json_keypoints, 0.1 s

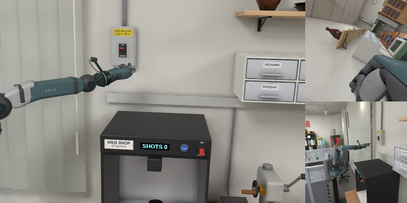R 759 -12 1646, 80 54 26, 57 -82 -6, 0, tips 21 44 81, 17 48 124, 6 44 74. Camera -146 -1231 1814, 64 74 -22, 76 -65 2
{"arm": {"points": [663.6, -77.2, 1613.9, 753.6, -4.0, 1646.1, 765.1, -20.4, 1645.0], "thumb": [21.4, 44.0, 80.7], "index": [17.2, 47.5, 124.4], "middle": [6.2, 43.5, 74.1]}}

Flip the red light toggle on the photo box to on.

{"arm": {"points": [650.8, -117.6, 1590.7, 747.0, -51.2, 1619.9, 757.2, -68.3, 1618.1], "thumb": [21.3, 44.1, 80.7], "index": [17.0, 47.5, 124.8], "middle": [6.2, 43.5, 74.0]}}
